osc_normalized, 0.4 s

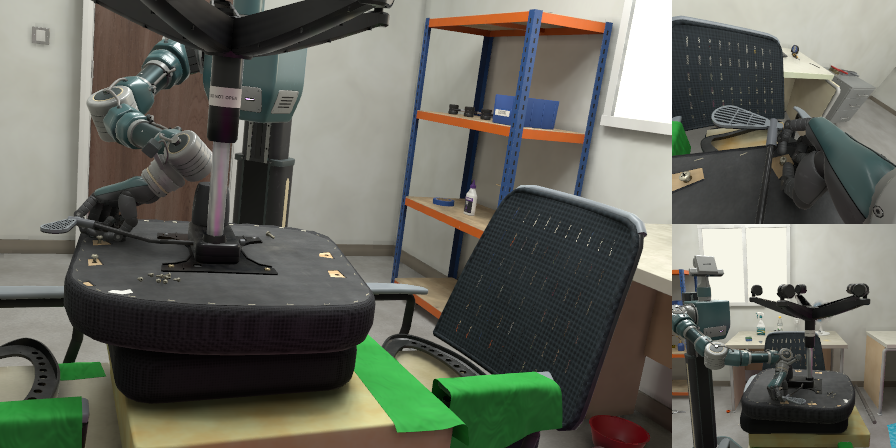R 607 66 818, 42 -2 -91, 12 -99 8, 0, tips 10 36 105, 27 56 107, 6 45 74, -9 41 65, -21 40 59. Camera 1526 888 1144, -91 -37 -21, -40 91 11

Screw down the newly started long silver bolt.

[0.000, 0.000, 0.000, 0.000, 0.000, 0.000, 0.90, 0.037, -0.008, -0.001, -0.033, 0.013, 0.000, 0.000, 0.000, 0.000, 0.000, 0.000, 0.000, 0.000, 0.000, 0.000]
